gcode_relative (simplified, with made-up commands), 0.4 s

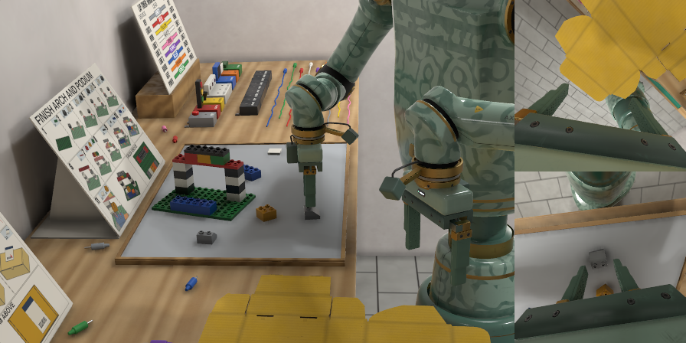R 283 -194 59, 2 0 -100, 36 93 1, 48. L 318 320 168, 0 0 -100, -1 -100 0, 110. Base. Camera 905 1207 736, -32 -87 -37, -93 36 -6

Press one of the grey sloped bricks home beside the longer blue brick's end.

T1 G91 G1 X-2.5 Y-3.5 Z-14.4 A0.0 B0.0 C0.5 S47.7
